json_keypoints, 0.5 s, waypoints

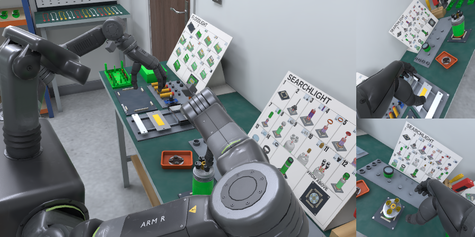R 484 -92 992, -3 20 -98, 99 -12 -6, 72, tips 15 5 124, 21 90 125, 4 92 125, -13 92 122, -27 93 108. L 495 345 1006, 0 0 -100, -76 64 0, 69, tips 15 -5 124, 21 -89 126, 4 -89 126, -13 -90 122, -27 -88 109. Base. Camera 33 -611 1533, 44 72 -53, 85 -52 0
{"right": {"points": [488.1, -116.0, 1109.3, 438.8, -86.2, 994.5, 529.6, -97.2, 989.2], "thumb": [14.7, 4.7, 124.3], "index": [20.7, 90.2, 125.2], "middle": [4.3, 92.4, 125.3], "ring": [-12.5, 92.4, 121.5], "little": [-27.5, 92.7, 107.9]}, "left": {"points": [495.6, 345.2, 1126.2, 460.9, 374.1, 1006.4, 529.4, 316.5, 1006.0], "thumb": [15.1, -4.7, 124.4], "index": [20.9, -89.3, 125.6], "middle": [4.1, -89.0, 125.5], "ring": [-12.7, -89.8, 121.6], "little": [-26.9, -88.3, 109.4]}, "base": [0.0, 0.0, 0.000]}

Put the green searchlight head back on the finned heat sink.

{"right": {"points": [513.2, -181.7, 1052.3, 449.2, -112.0, 966.5, 535.5, -99.7, 957.0], "thumb": [14.6, 5.3, 124.3], "index": [20.7, 88.4, 125.1], "middle": [4.3, 88.8, 125.3], "ring": [-12.6, 88.5, 121.6], "little": [-27.4, 90.3, 108.9]}, "left": {"points": [541.0, 275.3, 1106.8, 506.0, 304.5, 987.0, 575.0, 246.4, 986.7], "thumb": [15.2, -4.7, 124.4], "index": [20.9, -89.6, 125.6], "middle": [4.1, -88.4, 125.6], "ring": [-12.7, -90.0, 121.6], "little": [-27.6, -91.8, 108.0]}, "base": [-0.2, -0.1, 0.000]}
